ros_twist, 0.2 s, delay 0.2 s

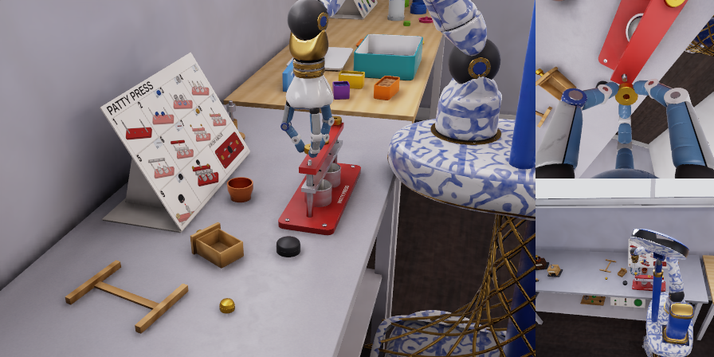R 349 334 178, -2 -1 -100, -100 2 2, 23, tips 0 -18 147, 19 11 146, -17 10 147. Base. Camera 59 1421 669, 30 -84 -45, -95 -32 -3

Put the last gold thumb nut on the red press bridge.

twist: {linear: {x: 0.012, y: -0.011, z: -0.014}, angular: {x: 0.00, y: -0.06, z: 0.00}}
gripper: {position: 0.008}
thumb: {thumb_x: 0.000, thumb_y: 0.000, thumb_z: 0.000}
index: {index_x: 0.000, index_y: 0.000, index_z: 0.000}
middle: {middle_x: 0.000, middle_y: 0.000, middle_z: 0.000}
cmd_vel: {linear: {x: 0.000, y: 0.000}, angular: {z: 0.00}}
